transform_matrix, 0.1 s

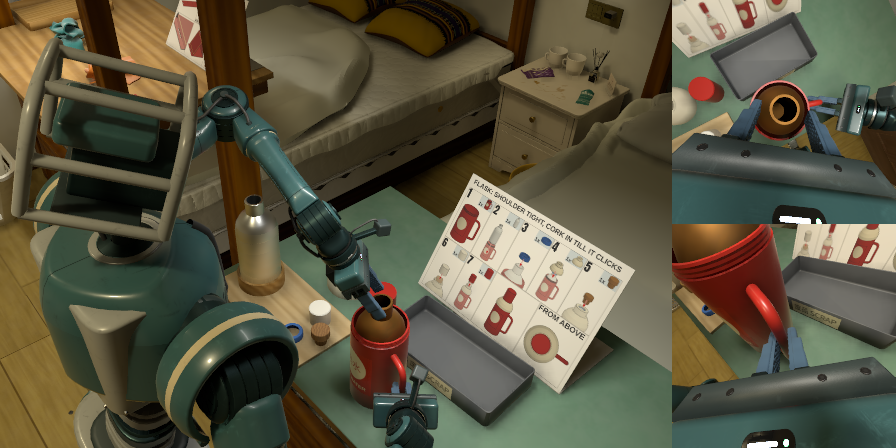R 405 -185 108, 58 64 -50, 75 -67 0, 12. L 423 -88 262, 38 -32 -87, -64 -77 1, 61. Base. Camera -194 -727 1156, 49 60 -63, 77 -63 0
right matrix: 0.334 0.746 0.576 0.405 0.377 -0.666 0.644 -0.185 0.864 0.002 -0.504 0.108; gripper: 0.012
left matrix: 0.670 -0.637 0.382 0.423 -0.548 -0.771 -0.324 -0.088 0.501 0.008 -0.865 0.262; gripper: 0.061
base: 0.000 0.000 0.000

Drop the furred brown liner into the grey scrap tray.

right matrix: 0.332 0.746 0.578 0.405 0.382 -0.666 0.640 -0.185 0.862 0.008 -0.506 0.108; gripper: 0.000
left matrix: 0.666 -0.636 0.388 0.430 -0.545 -0.771 -0.329 -0.094 0.509 0.008 -0.861 0.247; gripper: 0.021
